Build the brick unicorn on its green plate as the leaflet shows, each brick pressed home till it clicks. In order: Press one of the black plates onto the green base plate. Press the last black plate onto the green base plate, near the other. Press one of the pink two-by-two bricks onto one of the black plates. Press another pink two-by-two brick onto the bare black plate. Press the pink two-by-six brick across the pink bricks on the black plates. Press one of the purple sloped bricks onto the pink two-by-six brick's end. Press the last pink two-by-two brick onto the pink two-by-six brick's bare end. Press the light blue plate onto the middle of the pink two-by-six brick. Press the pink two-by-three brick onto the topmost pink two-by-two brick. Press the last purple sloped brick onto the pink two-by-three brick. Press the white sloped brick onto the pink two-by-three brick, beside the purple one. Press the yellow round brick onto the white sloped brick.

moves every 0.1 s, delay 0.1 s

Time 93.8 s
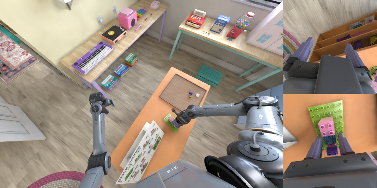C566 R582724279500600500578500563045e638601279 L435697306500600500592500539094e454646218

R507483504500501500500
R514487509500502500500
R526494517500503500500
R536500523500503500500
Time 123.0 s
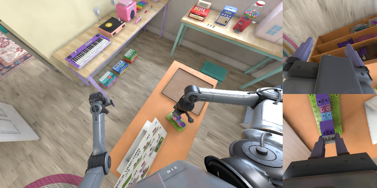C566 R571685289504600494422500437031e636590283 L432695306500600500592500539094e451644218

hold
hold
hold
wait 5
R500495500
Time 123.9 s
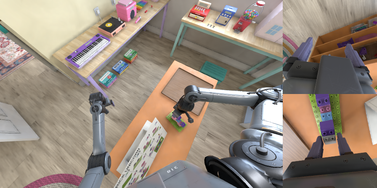C566 R571686289504600494422500437041e636591283 L432695306500600500592500539094e451644218

R500485500
R503478503
R508477507
R517482515501500500500
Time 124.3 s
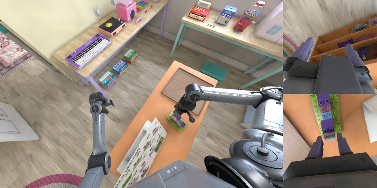C566 R572679290504600495422500437041e638586283 L432695306500600500592500539094e451644218

R528492524
R535502531500500501500
R538508534501500501500
R539512534
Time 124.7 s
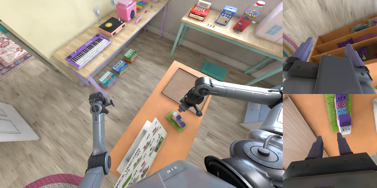C566 R585676301503600495422500437041e644577277 L432695306500600500592500539094e451644218

R539515534501500501500
R539516534
R540515534502500501500
R539515534
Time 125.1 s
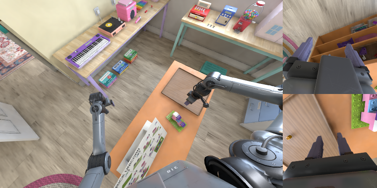C566 R602683316502600496422499437041e645575275 L432695306500600500592500539094e451644218

R539516533
R538516533501500501500
R538516534502500501500
R537515533
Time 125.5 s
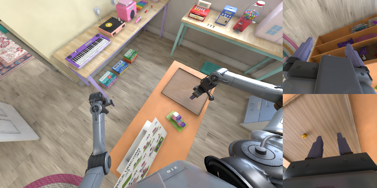C566 R620690331500600498422499437041e643580277 L432695306500600500592500539094e451644218

R533514529
R526512524501500500500
R518510517
R511507510501501500500e493504507
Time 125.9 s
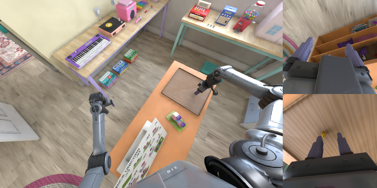C566 R633696343500600499422499437041e638587282 L432695306500600500592500539094e451644218

hold
hold
hold
hold
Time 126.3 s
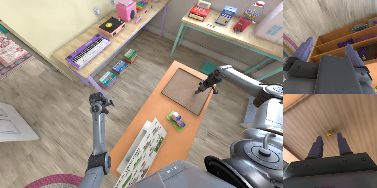C566 R635697345500600500422500438041e637587283 L432695306500600500592500539094e451644218

R500508501500500500491
R500515501
R499518500
R500516500
